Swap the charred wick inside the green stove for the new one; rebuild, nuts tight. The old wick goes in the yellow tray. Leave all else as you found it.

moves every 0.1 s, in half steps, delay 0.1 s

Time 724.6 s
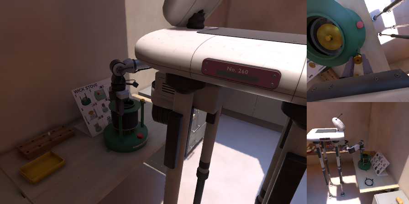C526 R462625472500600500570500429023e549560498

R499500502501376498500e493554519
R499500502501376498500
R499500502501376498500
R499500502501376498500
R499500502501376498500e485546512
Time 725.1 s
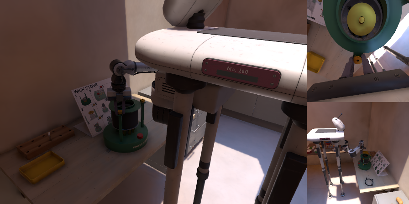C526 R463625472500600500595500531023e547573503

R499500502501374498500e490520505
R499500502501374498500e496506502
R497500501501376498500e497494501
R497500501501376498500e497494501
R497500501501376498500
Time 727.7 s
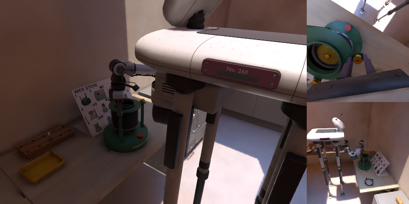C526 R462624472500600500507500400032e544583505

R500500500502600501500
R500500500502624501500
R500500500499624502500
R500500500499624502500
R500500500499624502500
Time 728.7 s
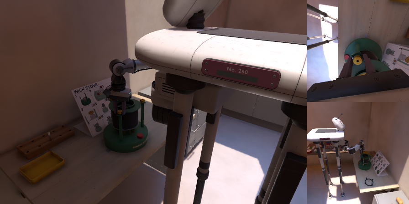C526 R462625472501600500407501538032e548562499

R500500500501624503500e503500499
R500500500499626502500e501498498
R500500500499626502500e501508503
R500500500500624500500e501496498
R500500500500624500500e499502502
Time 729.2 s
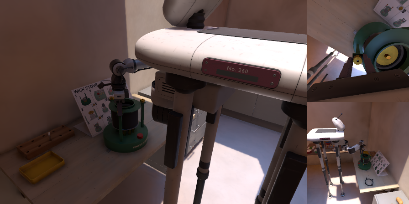C526 R462625472500600500494500600032e548560498

R500500500500624500500e499504502
R500500500502624501500e499504502
R500500500502624501500e500498500
R500498500499624502500e499496497
R500500500499624502500e501496498
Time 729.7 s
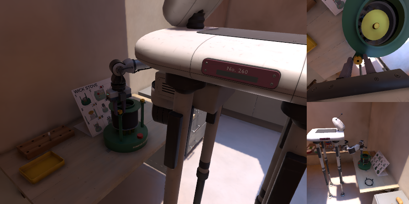C526 R462624472500600501587500549032e548560499

R500500500500624500500e498498499
R500500500500624500500e498506503
R500500500500616500468e499502502
R500500500500576500500
R500500500500530500500
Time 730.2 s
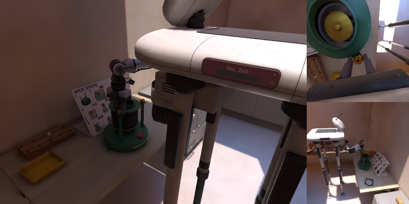C526 R462624472500600500585500447032e548560499

hold
hold
hold
R497500501500492500500
R497500501500450500500
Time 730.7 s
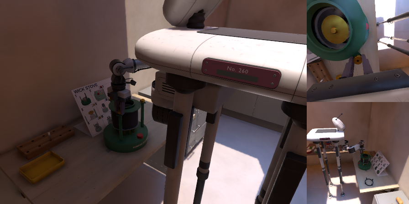C526 R463624472500600500582500443023e548559498

R499500502500404500500
R499500502500380500500e495556518
R499500502500374500500
R497500501500374500500
R497500501500374500500
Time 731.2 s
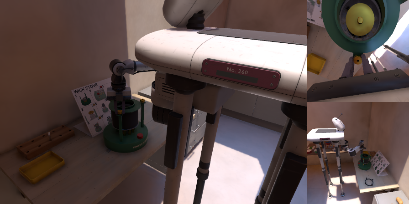C526 R463624472500600500596500528023e548569501

R497500501500374500500
R499500502501374498500
R499500502501374498500e495512504
R499500502501374498500
R497500501501374498500e502492501
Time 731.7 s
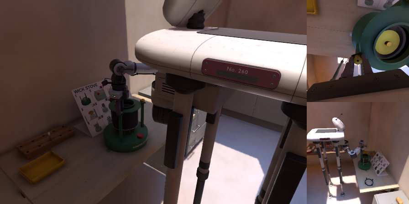C526 R463624472500600500516500599023e546579504

R497500501501374498500
R497500501501374498500e500490500
R499500502500374500500e499494497
R499500502500376500500
R499500502500376500500e498500499
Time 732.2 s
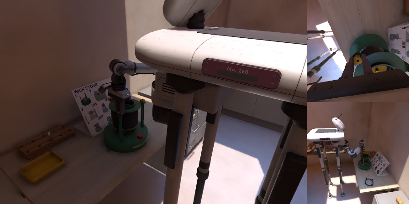C526 R463624472500600500418500557023e546578504

R497500501500376500500
R497500501501376498500e503486499
R497500501501374498500e497494501
R499500502501384498510e497498501
R499500502501426498509
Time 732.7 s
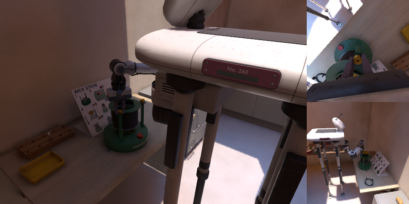C526 R463624472500600500413500451023e546579504

R499500502500470500500e501494498
hold
hold
hold
hold
hold
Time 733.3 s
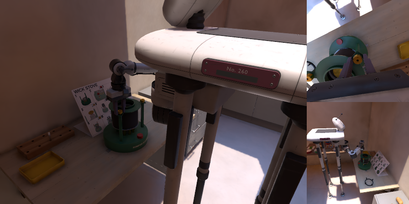C526 R462624472500600500426500432032e546579504

R501500498500548500500
R500500500500594500500
R500500500500614500500
R500500500500616500500
R500500500500618500500
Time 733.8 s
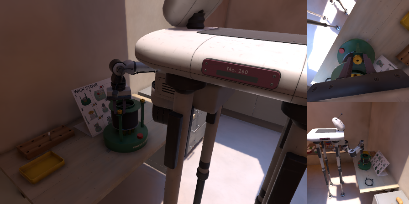C526 R462624472500600500401500489032e547573503

R500500500501618503500
R500500500501616503500
R500500500499616502500
R498500499499616502500e500482493
R498500499500616500500e501490498
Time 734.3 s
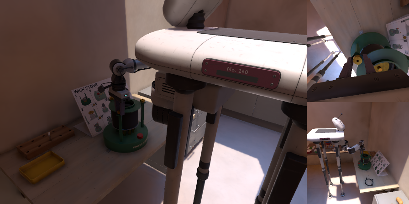C526 R462624472500600500442500582032e548560498

R500500500500616500500e498506503
R500500500500618500500e501494498
R500500500499618502500e502506501
R500500500502616501500e501494498
R500500500502616501500e502506504
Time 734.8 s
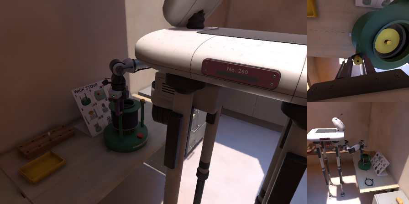C526 R462624472500600500543500590032e548560498

R500500500500616500500e501504503
R500500500499616502500e501508503
R500500500499618502500e501498498
R500500500500618500500e499502502
R500500500500616500500e498488496
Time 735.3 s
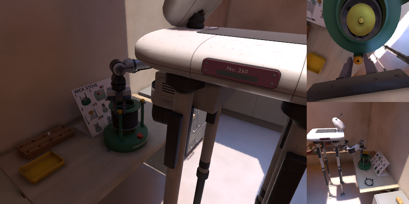C526 R462624472500600500600500508032e549560498

R500500500500616500500e500500500
R500500500500610500468e501494498
R500500500500570500500
R500500500500526500500
R500500500500504500500
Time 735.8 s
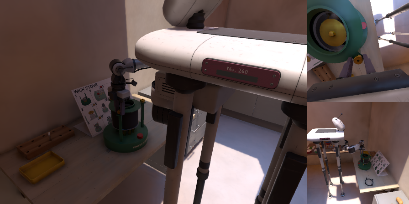C526 R462624472500600500573500431032e548559498

R500500500
hold
hold
hold
hold
hold
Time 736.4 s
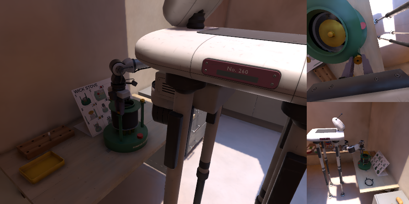C526 R463624472501600500572500431023e548558498

R499500502500492500500
R499500502500450500500
R499500502500404500500
R499500502500380500500
R499500502500376500500e493558519
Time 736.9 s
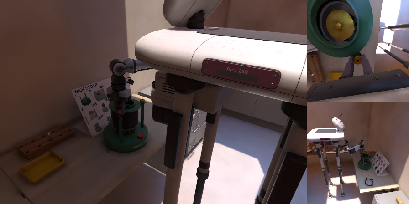C526 R463624472500600500595500470023e548562499

R499500502500374500500
R499500502500374500500
R499500502501374498500
R499500502501374498500
R497500501501374498500e490514505
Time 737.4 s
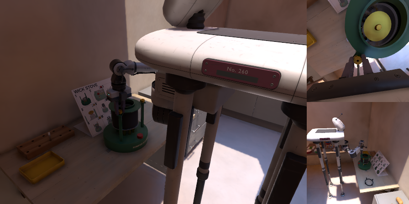C526 R463624472500600500569500573023e547576503

R497500501501374498500
R497500501501374498500e497494501
R497500501501374498500e499498502
R497500501500374500500e500498500
R497500501500374500500e498496499
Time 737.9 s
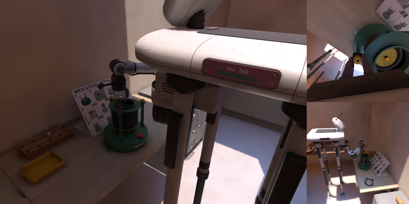C526 R463624472500600500464500593023e546578504

R497500501500374500500e497502501
R497500501501374498500e502494501
R498500499501374498500
R498500499501374498500e500492500
R498500499500374500500e498498499
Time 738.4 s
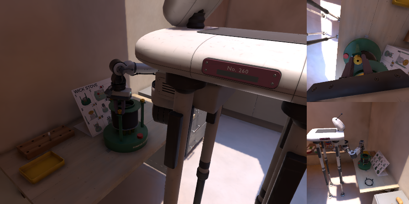C526 R463624472500600500400500508023e546579504

R498500499500374500500e501494498
R498500499501374498500e497498501
R500500500501384498510
R500500500501426498509
R500500500501470498500
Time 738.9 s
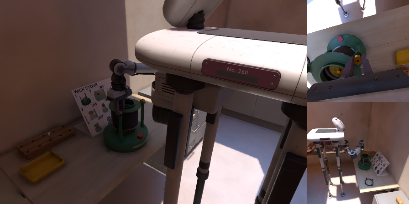C526 R462624472500600500445500417023e546579504

hold
R500500500
hold
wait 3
R500500500499548502500
R500500500499594502500
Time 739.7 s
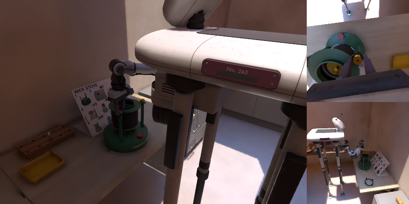C526 R462624472500600500450501413032e545580505

R500500500500614500500
R500500500500616500500
R500500500499618502500e511446483
R500500500499618502500
R500498500502616501500
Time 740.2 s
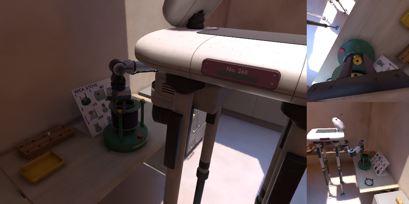C526 R462624472500600500400500491032e547570502

R500500500502616501500
R500500500499616502500e503472488
R500500500499616502500e502492497
R500500500499616502500e498500499
R500500500500616500500e500500500
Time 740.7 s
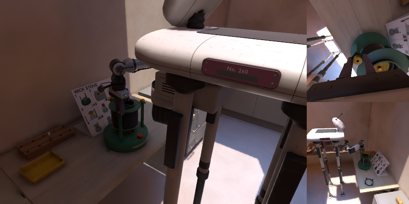C526 R462624472500600500443500582032e548560498

R500500500500618500500e502502501
R500500500502618501500e500500500
R500500500501616503500e501500498
R500500500499616502500e498500499
R500500500499616502500e500500500
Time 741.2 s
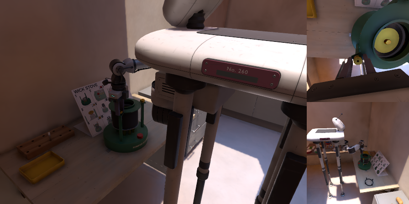C526 R462624472500600501543500590032e548560498

R500500500500616500500e497500501
R500500500500618500500e497500501
R500500500500618500500e500498500
R500500500500616500500e500498500
R500500500500608500468e499502502
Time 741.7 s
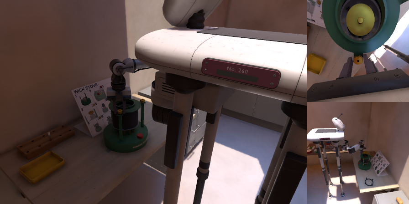C526 R462624472500600500600500506032e548560498

R500498500500570500500
R500500500500528500500
hold
hold
hold
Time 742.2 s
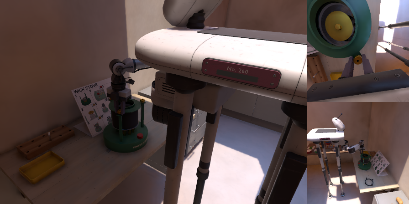C526 R463624472500600500590500455023e548559498

R497500501500492500500
R497500501500450500500
R497500501500404500500e500548519
R497500501500380500500
R499500502500374500500
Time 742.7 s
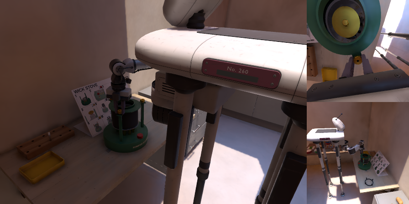C526 R463624472501600500599500488023e548564500

R497500501500374500500
R497500501500374500500
R497500501500374500500e489554514
R497500501501374498500e492530509
R499500502501374498500e496508502
